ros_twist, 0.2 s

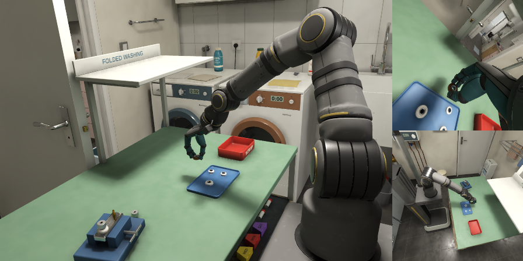R 489 -217 88, 0 1 -100, 99 -15 0, 19, tips 12 22 104, 19 53 106, 5 53 105. Base. Camera 35 534 512, 48 -80 -36, -87 -49 -6

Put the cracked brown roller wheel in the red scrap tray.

twist: {linear: {x: -0.038, y: -0.236, z: -0.018}, angular: {x: 0.00, y: 0.00, z: -0.70}}
gripper: {position: 0.004}
thumb: {thumb_x: 0.000, thumb_y: 0.000, thumb_z: 0.000}
index: {index_x: 0.000, index_y: 0.000, index_z: 0.000}
middle: {middle_x: 0.000, middle_y: 0.000, middle_z: 0.000}
cmd_vel: {linear: {x: 0.000, y: 0.000}, angular: {z: 0.00}}
